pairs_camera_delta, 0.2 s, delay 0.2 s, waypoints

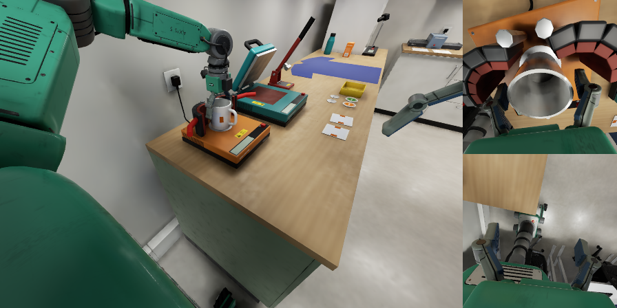R 271 -3 206, 0 75 66, 80 39 -45, 116. L -43 -160 637, 0 75 66, 59 -53 61, 104. Camera 419, 0 -75 -66

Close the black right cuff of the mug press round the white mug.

R: position x=+0 y=+0 z=-1 rotation rx=+0.1 ry=+0.0 rz=+0.0 | L: position x=+0 y=-12 z=-10 rotation rx=+0.2 ry=+0.0 rz=-0.1 grip=+1
